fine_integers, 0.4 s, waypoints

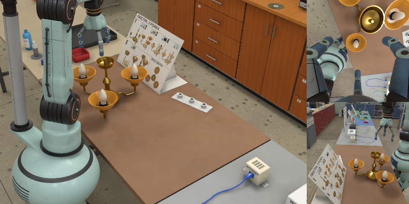R 308 184 352, 0 0 -100, 60 -80 0, 120, tips 0 -68 147, 59 34 147, -59 34 147. Base. Camera -629 -1047 1150, 59 56 -58, 69 -72 0
30808,18407,35237,-29801,-9856,61,11960,0,-6792,14656,5889,3362,14691,-5880,3352,14675,0,0,0

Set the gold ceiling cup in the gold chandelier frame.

done
